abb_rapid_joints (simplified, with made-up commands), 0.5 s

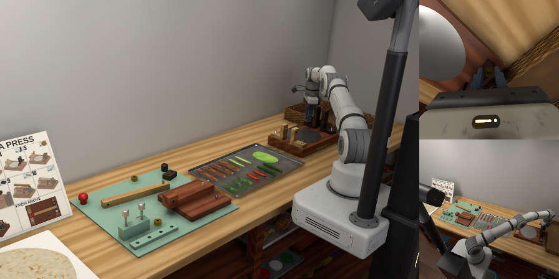R joints 44 71 34 0 75 88, 608 -524 81, 0 0 -100, 75 -67 0, 24. Torso joints 560. Base. Camera -616 1355 890, 66 -64 -40, -69 -73 4
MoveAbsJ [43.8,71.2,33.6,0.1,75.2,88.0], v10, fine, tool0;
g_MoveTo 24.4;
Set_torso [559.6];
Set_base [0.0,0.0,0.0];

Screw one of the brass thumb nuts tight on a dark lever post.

MoveAbsJ [43.8,71.1,33.8,0.1,75.1,152.4], v10, fine, tool0;
g_MoveTo 0.4;
Set_base [0.1,0.0,0.0];
